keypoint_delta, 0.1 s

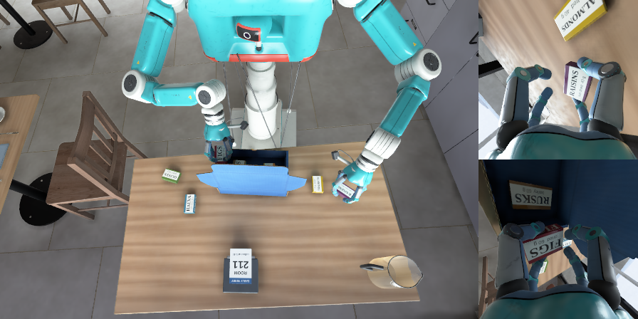R -130 782 374, 2 83 -55, -68 -40 -62, 44, tips 0 -35 123, 22 0 119, 0 22 120, -36 0 123. L 264 860 260, -36 83 -43, -16 39 90, 54, tips 0 45 123, 23 0 120, 0 -22 119, -44 0 123. Base. Camera 918, -8 90 42, 100 9 0

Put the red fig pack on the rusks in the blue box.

R543535487479492483491503511t500511497i500500500m500500500r515497496 L500500500502494487497505514t500487498i500500500m500500500r521504496 B500500500
